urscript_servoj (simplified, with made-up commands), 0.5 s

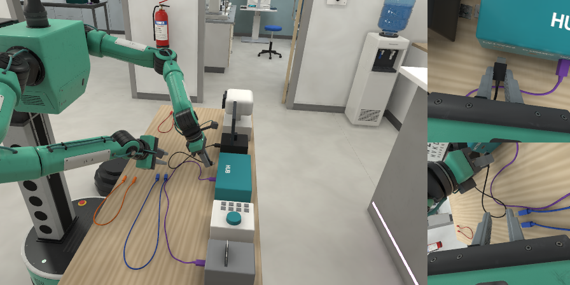R joints 61 68 -83 119 80 -28 57, 545 -210 946, 41 65 -64, -1 -70 -71, 25. L joints 81 -1 -107 66 -117 64 -101, 698 -101 865, 41 0 -91, 0 -100 0, 19. Torso joints 685. Base. Camera 775 -1107 1573, -5 85 -52, 100 8 4
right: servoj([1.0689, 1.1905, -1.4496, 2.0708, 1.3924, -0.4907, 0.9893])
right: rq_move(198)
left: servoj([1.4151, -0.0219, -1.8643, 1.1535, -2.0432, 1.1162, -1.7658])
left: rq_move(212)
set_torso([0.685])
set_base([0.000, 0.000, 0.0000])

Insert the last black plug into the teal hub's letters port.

left: servoj([1.4126, -0.0283, -1.8554, 1.0888, -2.0197, 1.0972, -1.8268])
left: rq_move(255)
set_base([0.000, 0.000, 0.0001])
